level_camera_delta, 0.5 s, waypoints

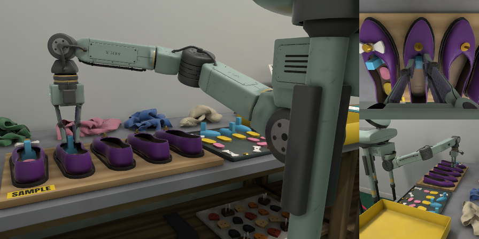R -309 218 792, 0 100 0, 88 0 47, 20. Base. Camera 1131, 0 21 98, 100 -1 0

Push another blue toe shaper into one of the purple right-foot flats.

R501486501500500500511 B500500500
